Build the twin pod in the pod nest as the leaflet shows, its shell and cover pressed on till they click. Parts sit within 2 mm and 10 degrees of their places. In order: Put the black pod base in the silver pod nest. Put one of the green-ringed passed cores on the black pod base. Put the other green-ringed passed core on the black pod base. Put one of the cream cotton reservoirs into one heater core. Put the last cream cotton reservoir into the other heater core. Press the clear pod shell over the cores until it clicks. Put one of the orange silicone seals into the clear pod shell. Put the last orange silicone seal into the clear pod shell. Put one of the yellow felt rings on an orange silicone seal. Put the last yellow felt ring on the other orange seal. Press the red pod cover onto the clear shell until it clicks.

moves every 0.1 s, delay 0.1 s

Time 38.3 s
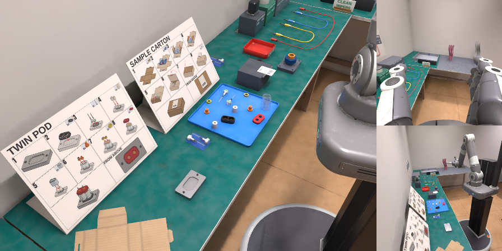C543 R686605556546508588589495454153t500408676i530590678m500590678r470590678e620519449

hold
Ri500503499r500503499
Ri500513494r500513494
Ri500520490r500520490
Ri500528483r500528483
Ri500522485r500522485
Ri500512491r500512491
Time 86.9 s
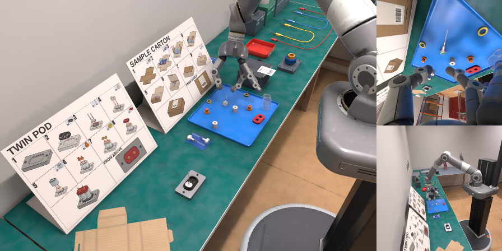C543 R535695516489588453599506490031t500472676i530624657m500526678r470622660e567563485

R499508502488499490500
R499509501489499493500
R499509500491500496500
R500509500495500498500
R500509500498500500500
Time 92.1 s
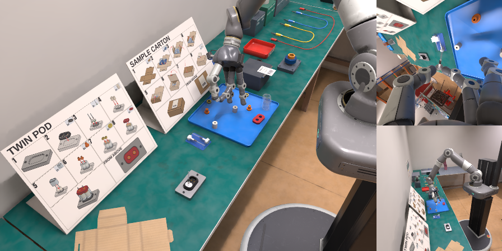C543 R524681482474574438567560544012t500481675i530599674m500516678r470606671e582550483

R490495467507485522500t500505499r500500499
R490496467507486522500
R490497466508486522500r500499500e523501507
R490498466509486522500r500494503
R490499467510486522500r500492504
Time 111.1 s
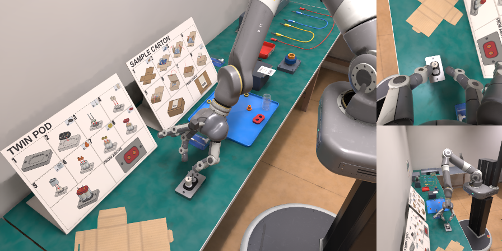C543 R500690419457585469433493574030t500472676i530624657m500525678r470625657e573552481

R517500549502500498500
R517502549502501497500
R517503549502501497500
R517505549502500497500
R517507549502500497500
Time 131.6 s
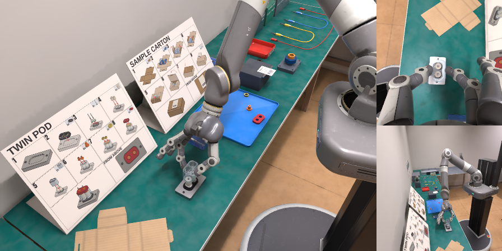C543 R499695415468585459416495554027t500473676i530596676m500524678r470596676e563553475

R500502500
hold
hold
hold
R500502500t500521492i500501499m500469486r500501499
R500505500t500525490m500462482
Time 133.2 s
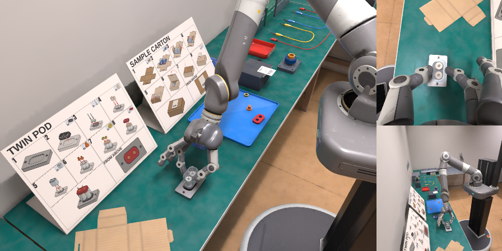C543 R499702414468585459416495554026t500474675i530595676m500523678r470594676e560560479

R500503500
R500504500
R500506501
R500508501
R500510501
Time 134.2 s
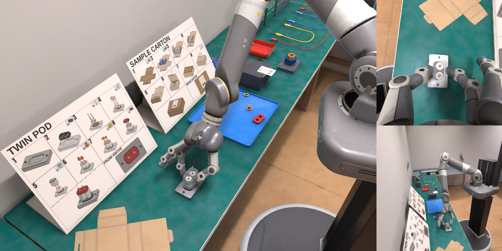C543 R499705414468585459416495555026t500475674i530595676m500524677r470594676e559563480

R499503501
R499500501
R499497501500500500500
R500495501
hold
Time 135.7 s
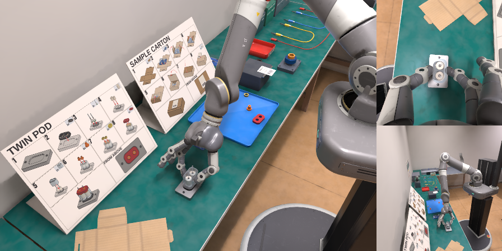C543 R499704414468585459417495555026t500475675i530595676m500524678r470594676e560562479

R500503500
hold
R499503499
hold
hold
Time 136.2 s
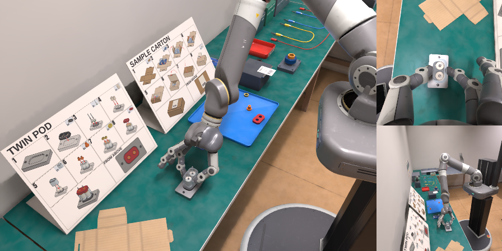C543 R499705414468585459417495555026t500475675i530595676m500524677r470594676e559563480

R500501499t500512496m500479493
Rt500500499m500499500
Rt500498500m500501500
Rt500498500m500502500
Rt500497500m500503500
Rt500494501i500509496m500505500r500509496
Rt500493501i500519490m500506500r500516491
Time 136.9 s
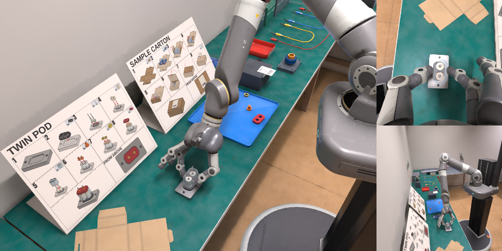C543 R499705414468585459417495555033t500472675i530595676m500528678r470594676e559563480

Rt500495501m500504500r500517491
Ri500516489r500516490
Ri500513490r500513491
Ri500510492r500511491
Ri500506495
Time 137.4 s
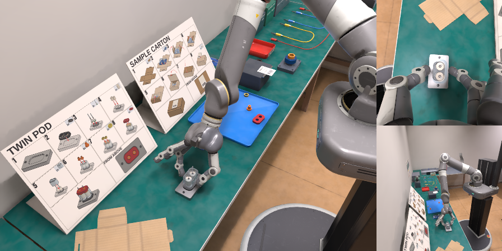C543 R499705414468585459417495555044t500466676i530620661m500533678r470618662e559563480

R500499500t500499500i500503498r500505496
hold
R500496500
R500492500
R500485500
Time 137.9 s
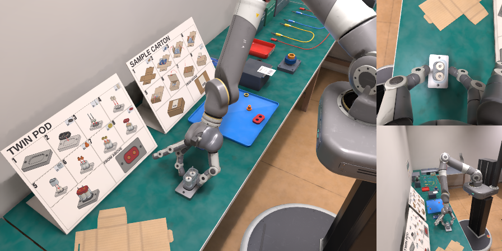C543 R499704414468585459417495555044t500466676i530625657m500533678r470625657e560561479

R501477500
R502475508500503499500
R505478521501508499500
R507485533501512499500i500500499
R509491541501515498500
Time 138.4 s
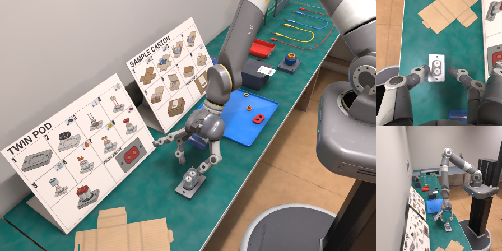C543 R500693418466586462420495560044t500465676i530624657m500533678r470625657e566550474

R509496544502516499500i500501499
R509498544502516499500i500503497
R510500545501516499500i500503497
R509501545501517500500i500505496
R509502545501517501500i500503497
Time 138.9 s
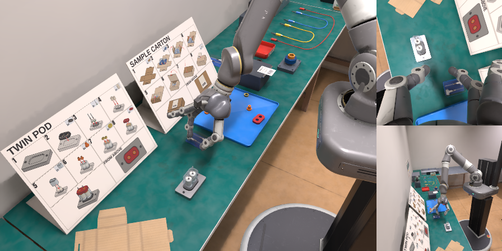C543 R505691443459588476441495581044t500465676i530621661m500533678r470625657e581545478

R509503544501516501500
R509504544501517502500i500504496
R509505544501517502500i500503497
R510505544501516502500
R509506544501516503500
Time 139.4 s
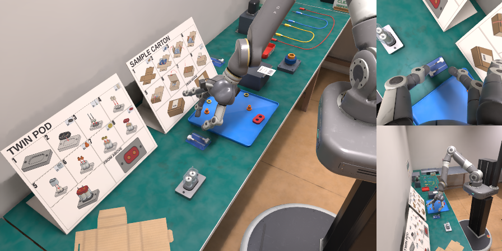C543 R510692468451587492471493595044t500465676i530620661m500533678r470625657e597550487

R509508543500516504500i500503497
R510509543500516504500e534526518
R509510540500515504500i500503497e532527516
R507510534500513503500i500506494e528527513
R506511528500511503500e523526511
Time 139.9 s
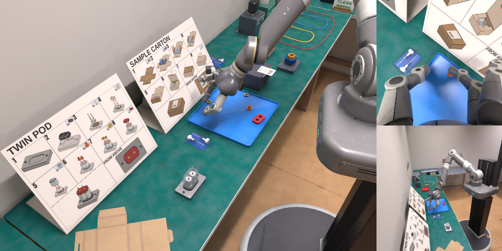C543 R515697492445583507501492600044t500465676i530618663m500533678r470625657e613562496

R504512522500508503500e518525510
R503513514500505502500
R502512507
R500508501
hold
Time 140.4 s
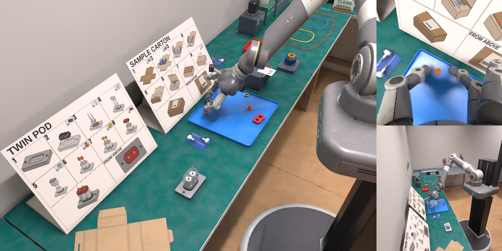C543 R517704503444582514514493599044t500465676i530619662m500533678r470625657e622574501

R500501499
hold
R500500500
R500501500t500508500m500491500
R500504500t500502500m500496499
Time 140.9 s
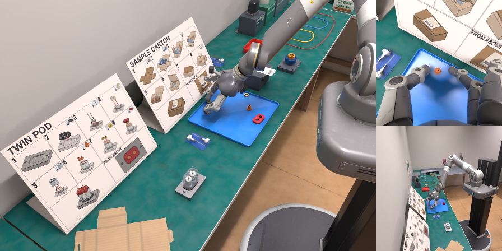C543 R517704503444581514514493599044t500466676i530619662m500533678r470625657e622575501

R500507500t500510498i500503497m500484496r500497502
R499508500t500504500i500506495m500495500r500499500
R499509500500501501500r500501499
R500510499t500503501m500501502
R501508500500500500500t500502500m500496499r500501500
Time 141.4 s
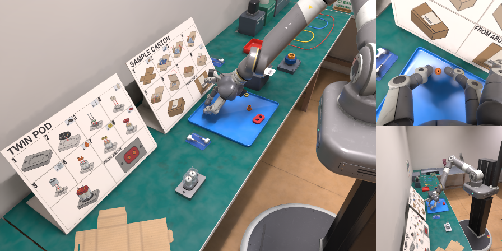C543 R516709503443581514515493599027t500473675i530623659m500523678r470624657e622580503

R501507500t500512496i500498502m500480493r500494505
R500505500t500503499i500500499m500495498r500499501
R500503500t500510497i500497502m500487496r500498502
R500502500t500497502i500502498m500511504r500505496
Rt500495503m500512505r500504496
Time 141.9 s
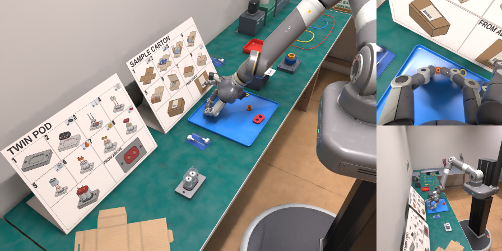C543 R517712503443581514515493599008t500481674i530622659m500512675r470621660e622583504

Rt500494503m500514504
Rt500497501m500505501r500503497
Rm500499499r500505496
Rt500505500m500493499r500504497
hold
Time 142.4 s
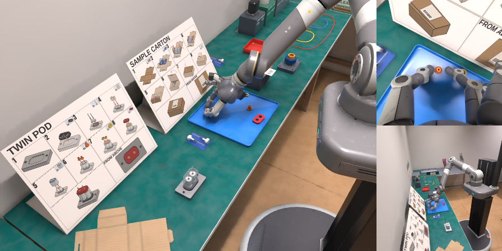C543 R517712503443581514515493599024t500476676i530625657m500523678r470623658e622583504

Rt500505500m500495500
Rt500506500m500495500
Rt500505500m500495500
Rt500505500m500495500
Rt500501499m500498499
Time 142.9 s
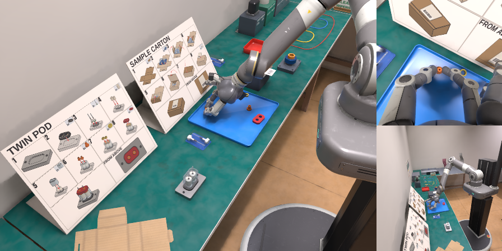C543 R517712503443581514515493599009t500484676i530625657m500516679r470623658e622584504

Rt500504498i500496503m500494497r500499501
Ri500493506m500493497r500496504
Ri500493506m500495498r500495505
R500499500t500503499i500493506r500495504
R500498500i500493505
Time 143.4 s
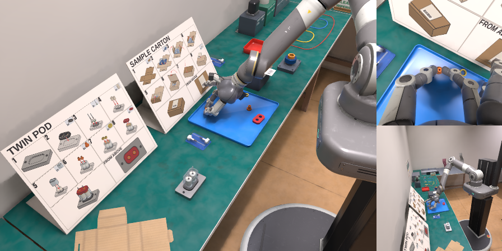C543 R517712503443581514515493599008t500484676i530618662m500515678r470620662e622584504

R500496500
R500493500
R500489499i500498501
R500484498
R499480493500498500500
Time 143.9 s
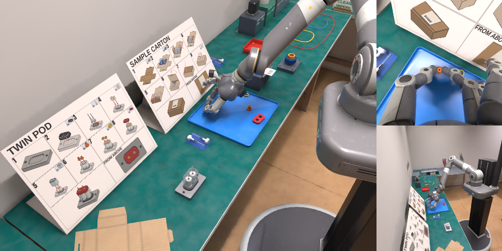C543 R517707502443581514515493599008t500484676i530611667m500515678r470614666e622578502

R496476485500495499500
R494475474500493498500
R492477465500490498500
R491480459500488498500e483474488
R490482456500487498500e482477488
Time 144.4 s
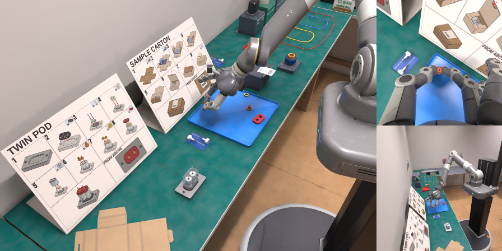C543 R514695489444582507502492600008t500484676i530611667m500515678r470614666e616564497

R490485454499487499500e479479488
R490487453499487499500e477481488
R490489453499487499500
R490491453499486499500
R490492452500486500500
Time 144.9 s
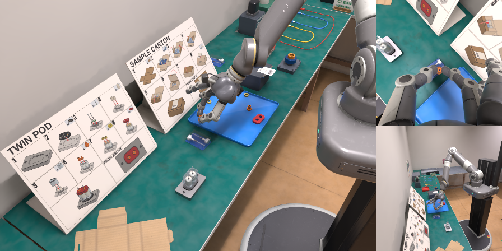C543 R508687460446584491474493596008t500484676i530611667m500515678r470614666e602552489

R489493452500487500500
R490494452499486500500
R489495453499486501500
R490497453499487501500
R491499454499487501500
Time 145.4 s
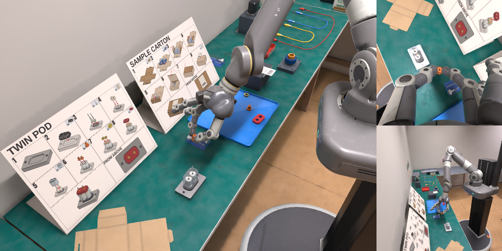C543 R503684436449583479452493588008t500484676i530611667m500515678r470614666e591549486

R491501457499488502500
R492503463498489502500
R494505470499491501500e482515503
R495507477499494501500e485517505
R496509484499496501500
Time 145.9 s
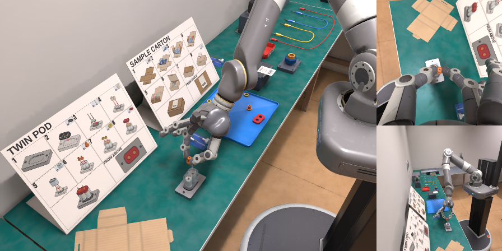C543 R498686414453582467435493576008t500484676i530611667m500515678r470614666e576556485

R498510492
R500508498
hold
hold
hold
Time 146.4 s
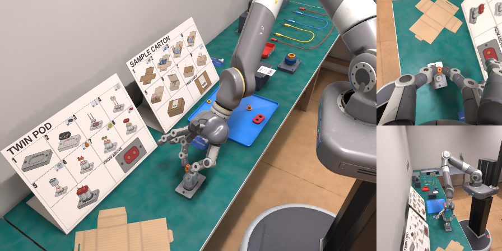C543 R498690412453581466434493575008t500484676i530611667m500515678r470614666e573560487

R500502500500499501500
R501503500
R501504500
R500504500
R500504500
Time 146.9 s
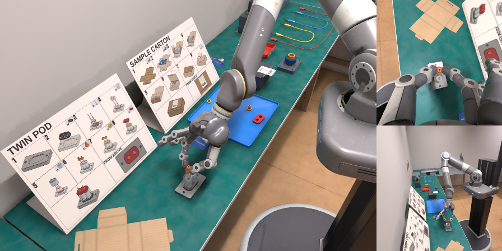C543 R498691412452581465433493574008t500484676i530611667m500515678r470614666e573563488

R500505500
R500506500
R500507500
R500507500
R500507500
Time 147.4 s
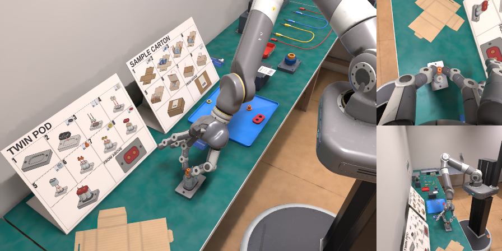C543 R498694412452581465433493574008t500484676i530611667m500515678r470614666e572566490

R499506500
R499505500
hold
R500500499
R501500499
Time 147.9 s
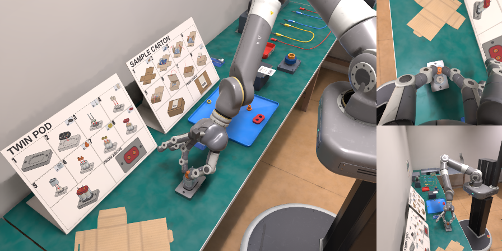C543 R498697412452581465433493574008t500484676i530611667m500515678r470614666e571570491

R502501499
hold
R501500501
R500500502
R499500502
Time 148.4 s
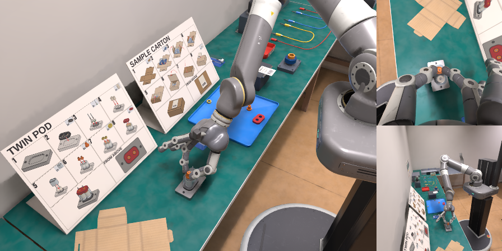C543 R498697412452581465433493574008t500484676i530611667m500515678r470614666e571570491

R498500501
R498501499
hold
R501500499
hold
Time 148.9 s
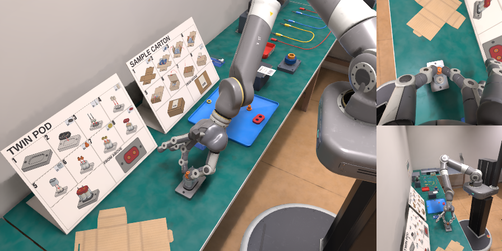C543 R497697412452581465433493574008t500484676i530611667m500515678r470614666e571570491

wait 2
Rt500502499m500498499r500502499
Rt500499500m500499500r500501500
Rt500498500m500501500
Rt500497500m500503500
Rt500496500m500504500
Rt500494500i500504497m500505500r500504497
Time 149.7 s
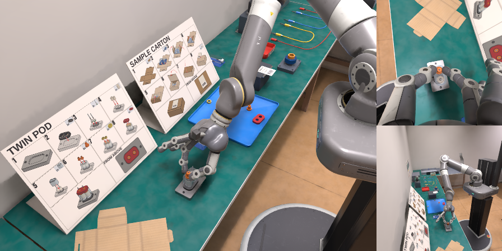C543 R498697412452581465433493574012t500482676i530611667m500517678r470613667e571570491

Ri500509494r500507494
Ri500510493r500506495
Ri500509493r500508493
Rr500509492
Ri500504497r500509492
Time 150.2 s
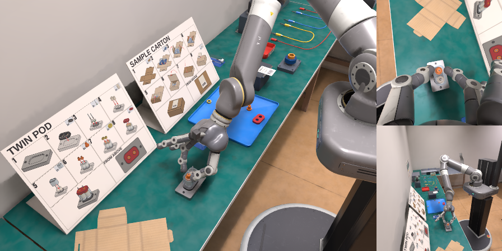C543 R498697412452581465433493574022t500476676i530621660m500521678r470616664e571570491

Rr500505496
R500497500r500505496
R500492500
R502487503
R504483507
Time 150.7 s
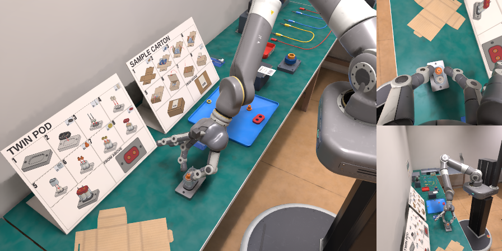C543 R498695412452581465433493574022t500476676i530625657m500521678r470623658e573566490

R508484517
R514488529501501499500
R519492537501502499500r500502498
R522496542500502499500
R524498545500502499500
